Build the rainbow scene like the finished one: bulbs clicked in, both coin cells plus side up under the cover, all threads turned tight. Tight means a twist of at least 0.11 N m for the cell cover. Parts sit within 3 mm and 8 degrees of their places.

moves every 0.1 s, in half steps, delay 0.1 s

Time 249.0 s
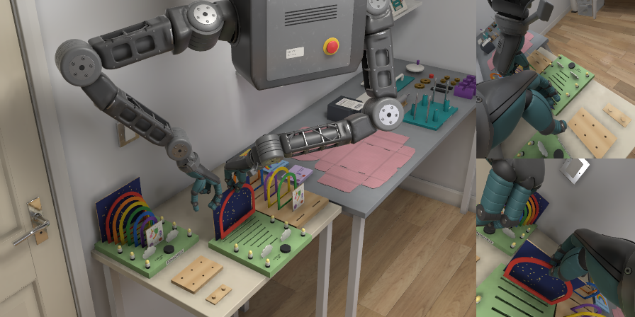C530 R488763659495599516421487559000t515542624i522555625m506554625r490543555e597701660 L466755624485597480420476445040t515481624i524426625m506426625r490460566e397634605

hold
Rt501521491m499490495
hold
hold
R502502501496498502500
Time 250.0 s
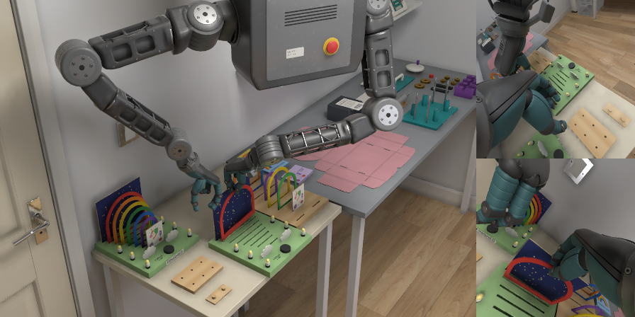C530 R488764659495599514419488557000t515542624i522555625m505554625r490543555e598701661 L466755624485597480420476445040t515481624i524426625m506426625r490460566e397634605

R506504508
R509504505
R509502505t500520491i499488495
R512502505
R512502505
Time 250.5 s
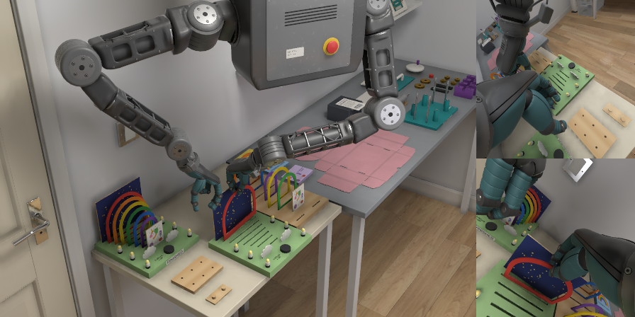C530 R490765661494599514419487557000t515542624i523554625m505554625r490543555e599701662 L466755624485597480420476445040t515481624i524426625m506426625r490460566e397634605

R512502505
hold
R497500500
R491502495
R490502494
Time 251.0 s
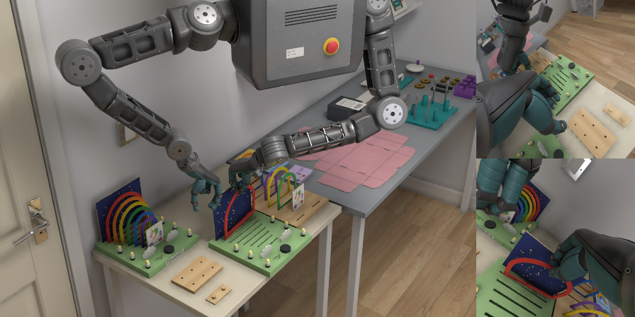C530 R491765661494599514419487557000t515541624i524553625m505554625r490543555e601701663 L466755624485597480420476445040t515481624i524426625m506426625r490460566e397634605

R492502491
R492504491
R491502489
R492502491
R494502492
